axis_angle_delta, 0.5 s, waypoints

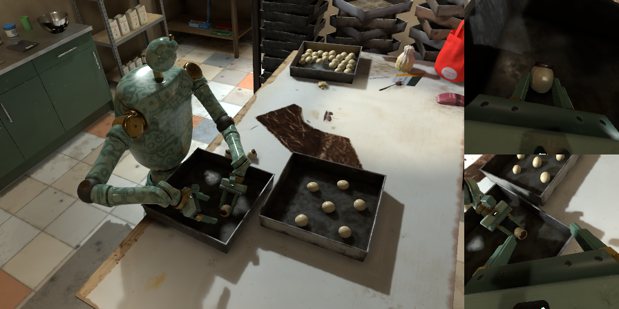R 529 -354 191, 51 51 -69, 71 -71 0, 110. L 510 -204 28, -4 -71 -71, -100 4 1, 41. Base. Camera 1061 -1047 1211, -39 65 -66, 89 46 -6

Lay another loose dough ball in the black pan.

right position: 0.0 0.0 0.0
left position: 0.0 0.1 -0.1; rotation: 0.05 -0.04 1.00 0.4; gripper: 7.2
base: 0.0 0.0 0.0
